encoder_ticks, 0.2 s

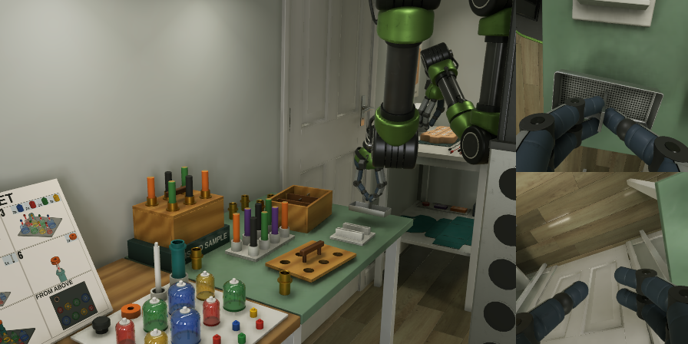R joints 31 -6 140 -32 -98 -126, 364 -450 285, 26 -8 -96, 9 99 -6, 25, tips 0 -22 145, 12 20 146, -12 21 147. L joints -57 17 80 -33 -84 -109, 395 -181 87, -9 -3 -100, 97 23 -9, 0, tips 0 8 145, 12 -6 147, -12 -8 147. Torso joints 721. Base. Camera -457 1144 554, 69 -68 -25, -70 -71 0
2404,1978,3643,1686,935,615,25,0,-22,145,12,20,146,-12,21,147,1397,2239,2956,1677,1090,803,0,0,8,145,12,-6,147,-12,-8,147,721,0,0,2048

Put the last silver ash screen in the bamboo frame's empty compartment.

2403,1978,3643,1685,935,616,25,0,-22,145,12,20,146,-12,21,147,1464,2221,3070,1695,1038,699,0,0,0,142,12,1,143,-12,0,144,721,0,0,2048
